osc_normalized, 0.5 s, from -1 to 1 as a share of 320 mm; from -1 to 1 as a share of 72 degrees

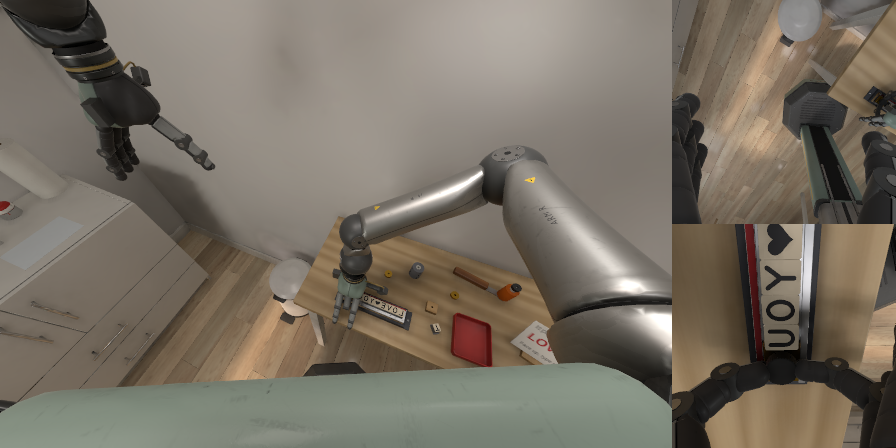R 382 -61 35, 0 -1 -100, -93 36 0, 17, tips 0 -20 129, 23 90 139, 0 15 131, -23 89 140. L 489 301 464, 0 0 -100, 0 -100 0, 126, tips 0 76 145, 23 -74 147, 0 -74 147, -23 -74 147. Base. Camera 130 -2 727, 61 -3 -79, -4 -100 0

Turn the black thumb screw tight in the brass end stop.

[0.003, 0.000, -0.003, 0.002, -0.003, -0.414, 0.96, 0.000, 0.000, 0.000, 0.000, -0.019, 0.009, 0.000, 0.000, 0.000, 0.000, -0.023, 0.013, 0.000, -0.001, 0.000, 0.000, 0.000, 0.000, -1.00, 0.000, 0.000, 0.000, 0.000, 0.000, 0.000, 0.000, 0.000, 0.000, 0.000, 0.000, 0.000, 0.000, 0.000, 0.000]
